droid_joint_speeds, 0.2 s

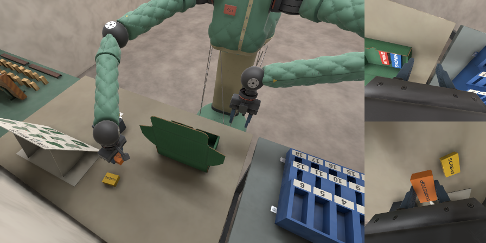R joints 80 29 -95 64 -102 84 -52, 980 -261 83, -1 -19 -98, 100 -2 0, 44. L joints 96 50 -113 127 68 -71 82, 639 180 162, 22 1 -97, -1 100 0, 56. Torso joints 743. Base. Camera 1186 187 781, -56 -30 -77, -43 90 -3

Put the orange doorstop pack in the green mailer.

[0.01, 0.00, 0.00, 0.00, 0.00, 0.01, -0.01, 0.64, 0.00, 0.00, 0.00, -0.01, 0.00, 0.00, -0.01, 0.49, 0.000, 0.000, 0.000, 0.00]
